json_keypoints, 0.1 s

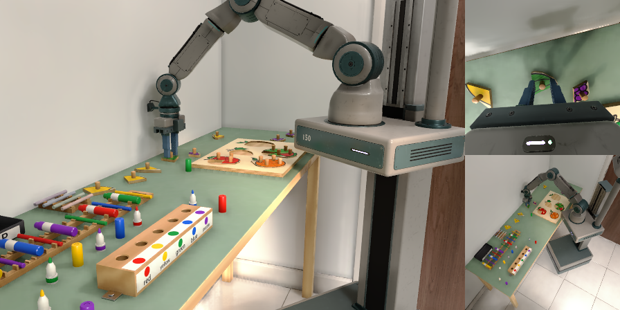R 421 -452 25, 0 0 -100, -86 -50 0, 30. Base. Camera 982 878 369, -50 -83 -24, -86 51 1
{"arm": {"points": [421.3, -451.9, 144.6, 442.7, -439.3, 24.5, 399.5, -464.5, 24.6]}, "base": [0.0, 0.0, 0.000]}

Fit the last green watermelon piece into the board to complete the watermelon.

{"arm": {"points": [421.3, -451.8, 144.7, 429.6, -446.8, 24.7, 412.4, -456.9, 24.7]}}
